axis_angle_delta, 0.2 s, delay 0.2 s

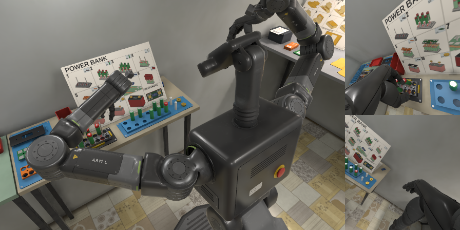R 360 -299 338, 0 0 -100, 100 0 0, 96, tips 15 -12 123, 21 106 124, 4 106 125, -13 107 122, -28 104 102. L 507 257 127, 0 0 -100, -83 -56 0, 13, tips 15 -28 124, 15 -66 126, 7 -44 72, -10 -40 65, -21 -39 58. Base. Camera -220 412 761, 62 -40 -67, -56 -83 -2

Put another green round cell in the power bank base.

right position: 0.0 0.0 0.0; rotation: 0.81 -0.53 0.25 0.1
left position: -0.2 -12.1 -1.0; rotation: -0.01 0.02 -1.00 8.9; gripper: 1.3; thumb: 0.0 0.0 0.0; index: 0.0 0.1 0.0; middle: -0.1 0.0 0.2; ring: 0.0 0.0 0.2; little: 0.0 0.1 0.1
base: 0.0 0.0 0.0
